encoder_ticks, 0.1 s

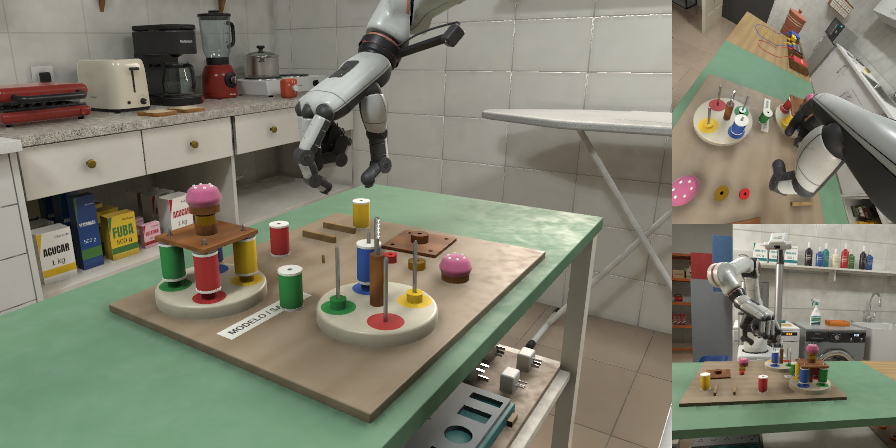R joints 16 21 85 12 93 -122, 623 -12 141, -5 4 -100, 34 94 2, 33, tips 22 29 160, 22 104 161, 9 62 105, -14 57 93, -30 56 84. Torso joints 370. Camera 157 641 339, 57 -76 -30, -81 -59 -2
2226,2292,3012,2181,3101,655,33,22,29,160,22,104,161,9,62,105,-14,57,93,-30,56,84,370

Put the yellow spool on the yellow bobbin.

2261,2278,3039,2237,2975,797,33,22,29,161,23,104,161,9,62,105,-14,57,93,-30,56,84,370
